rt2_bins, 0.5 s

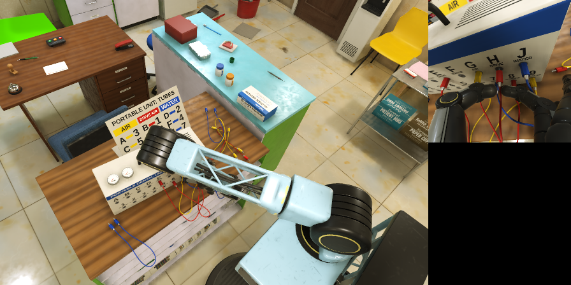R 623 -32 108, 81 5 -59, -21 -91 -36, 7, tips 0 -17 157, 30 123 158, 0 13 159, -30 124 157. Base. Camera 147 449 1303, 36 -47 -80, -70 -71 9

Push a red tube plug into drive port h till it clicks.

0 133 127 128 128 128 128 248 128 127 130 128 132 126 128 133 131 128 131 126 128 128 128
